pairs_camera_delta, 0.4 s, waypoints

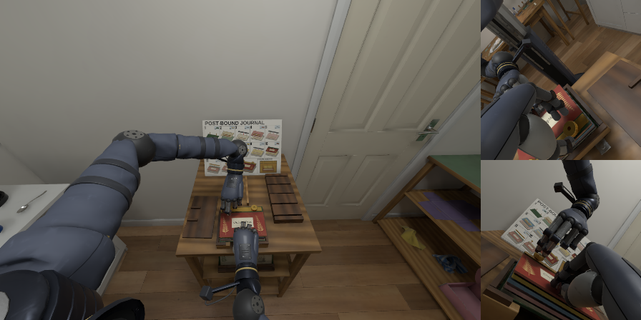R -3 253 569, -2 8 100, -2 -100 8, 0, tips 12 49 121, 21 49 125, 3 53 127, -13 46 121, -28 49 109. L -44 176 624, 0 78 63, 18 -62 76, 32, tips 15 -23 124, 24 -70 126, 6 -70 125, -10 -40 66, -21 -39 60. Base. Camera 631, 0 -78 -63

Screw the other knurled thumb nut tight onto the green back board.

R: position x=+0 y=+2 z=+2 rotation rx=-0.3 ry=+0.0 rz=+0.0 thumb thumb_x=+3 thumb_y=-1 thumb_z=+0 index index_x=+0 index_y=-6 index_z=-2 middle middle_x=+1 middle_y=-6 middle_z=-3 ring ring_x=+0 ring_y=+0 ring_z=+0 little little_x=+0 little_y=+0 little_z=+0 | L: position x=+0 y=+1 z=+2 rotation rx=-0.1 ry=-41.9 rz=-34.1 grip=-1 thumb thumb_x=+0 thumb_y=-1 thumb_z=+0 index index_x=+0 index_y=+0 index_z=+0 middle middle_x=+0 middle_y=+0 middle_z=+0 ring ring_x=+0 ring_y=+0 ring_z=+0 little little_x=+1 little_y=+0 little_z=-1
